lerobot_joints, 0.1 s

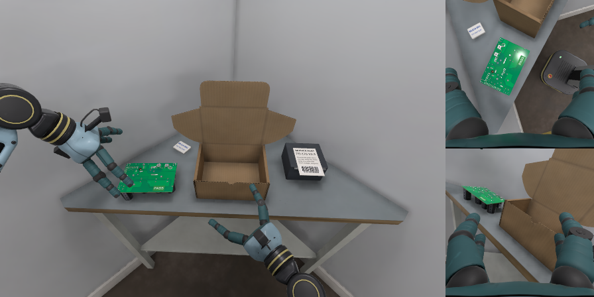R joints -36 12 -23 128 63 -13 2, 380 -14 113, 79 60 -8, 59 -73 33, 112, tips 19 -66 131, 19 66 131, -19 66 131, -19 -66 131. L joints 18 55 0 118 82 -98 61, 442 272 207, 23 -42 -88, -88 -47 0, 112, tips 19 88 117, 19 -91 116, -19 -91 116, -19 91 116. Torso joints 721. Base. Head 3 47. Camera 130 7 601, 68 4 -73, 5 -100 0
{"right_j1.pos": -36.2, "right_j2.pos": 11.8, "right_j3.pos": -23.1, "right_j4.pos": 128.0, "right_j5.pos": 63.3, "right_j6.pos": -12.9, "right_j7.pos": 2.5, "right_grip.pos": 100, "right_thumb_x.pos": 18.6, "right_thumb_y.pos": -65.9, "right_thumb_z.pos": 131.1, "right_index_x.pos": 18.6, "right_index_y.pos": 65.7, "right_index_z.pos": 131.2, "right_middle_x.pos": -18.6, "right_middle_y.pos": 65.7, "right_middle_z.pos": 131.2, "right_ring_x.pos": -18.6, "right_ring_y.pos": -65.7, "right_ring_z.pos": 131.2, "left_j1.pos": 18.3, "left_j2.pos": 55.0, "left_j3.pos": -0.2, "left_j4.pos": 118.3, "left_j5.pos": 82.4, "left_j6.pos": -97.8, "left_j7.pos": 61.1, "left_grip.pos": 100, "left_thumb_x.pos": 18.6, "left_thumb_y.pos": 88.5, "left_thumb_z.pos": 117.3, "left_index_x.pos": 18.6, "left_index_y.pos": -90.6, "left_index_z.pos": 116.3, "left_middle_x.pos": -18.6, "left_middle_y.pos": -90.6, "left_middle_z.pos": 116.3, "left_ring_x.pos": -18.6, "left_ring_y.pos": 90.6, "left_ring_z.pos": 116.3, "t1.pos": 721.2, "forward.pos": 0.0, "left.pos": 0.0, "turn_left.pos": 0.0, "pan.pos": 3.1, "tilt.pos": 46.9}

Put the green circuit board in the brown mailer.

{"right_j1.pos": -34.4, "right_j2.pos": 20.5, "right_j3.pos": -13.3, "right_j4.pos": 132.6, "right_j5.pos": 71.6, "right_j6.pos": -21.7, "right_j7.pos": 8.0, "right_grip.pos": 100, "right_thumb_x.pos": 18.6, "right_thumb_y.pos": -65.8, "right_thumb_z.pos": 131.2, "right_index_x.pos": 18.6, "right_index_y.pos": 65.7, "right_index_z.pos": 131.2, "right_middle_x.pos": -18.6, "right_middle_y.pos": 65.7, "right_middle_z.pos": 131.2, "right_ring_x.pos": -18.6, "right_ring_y.pos": -65.7, "right_ring_z.pos": 131.2, "left_j1.pos": 34.7, "left_j2.pos": 53.5, "left_j3.pos": -18.0, "left_j4.pos": 110.9, "left_j5.pos": 77.9, "left_j6.pos": -103.5, "left_j7.pos": 55.2, "left_grip.pos": 100, "left_thumb_x.pos": 18.6, "left_thumb_y.pos": 76.5, "left_thumb_z.pos": 124.5, "left_index_x.pos": 18.6, "left_index_y.pos": -79.4, "left_index_z.pos": 122.8, "left_middle_x.pos": -18.6, "left_middle_y.pos": -79.4, "left_middle_z.pos": 122.8, "left_ring_x.pos": -18.6, "left_ring_y.pos": 79.4, "left_ring_z.pos": 122.8, "t1.pos": 721.2, "forward.pos": -0.1, "left.pos": 0.0, "turn_left.pos": 0.0, "pan.pos": 3.1, "tilt.pos": 46.9}
